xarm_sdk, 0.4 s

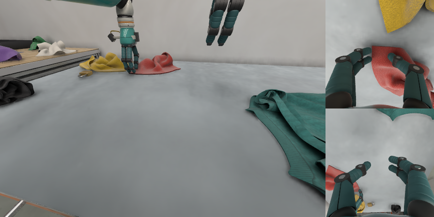R 492 -17 309, -1 1 -100, -100 -7 0, 40, tips 0 -29 145, 12 28 146, -12 28 146. L 650 278 181, 0 -2 -100, 100 7 0, 36, tips 0 27 145, 12 -26 147, -12 -26 147. Base. Head 14 35. Camera 185 22 317, 79 20 -58, 25 -97 0
right.set_servo_cartesian([492.3, -16.9, 308.5, 179.7, 0.4, -86.1])
right.set_gripper_position(271)
right.move_thumb(0.0, -29.2, 145.2)
right.move_index(11.5, 27.9, 146.3)
right.move_middle(-11.5, 28.2, 146.0)
left.set_servo_cartesian([649.9, 277.6, 180.7, -180.0, 1.1, 93.8])
left.set_gripper_position(243)
left.move_thumb(0.0, 27.0, 145.2)
left.move_index(11.5, -26.2, 146.8)
left.move_middle(-11.5, -25.9, 146.7)
base.move(0.0, 0.0, 0.0)
head.move(14.3, 35.5)

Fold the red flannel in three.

right.set_gripper_position(272)
right.move_thumb(0.0, -29.3, 145.1)
right.move_index(11.5, 28.0, 146.3)
right.move_middle(-11.5, 28.3, 146.0)
left.set_servo_cartesian([650.0, 277.5, 174.1, -179.9, 1.1, 93.8])
left.set_gripper_position(244)
left.move_thumb(0.0, 26.6, 144.7)
left.move_index(11.5, -25.8, 146.2)
left.move_middle(-11.5, -25.7, 146.0)
base.move(-0.1, -0.3, 0.0)
head.move(14.4, 35.6)
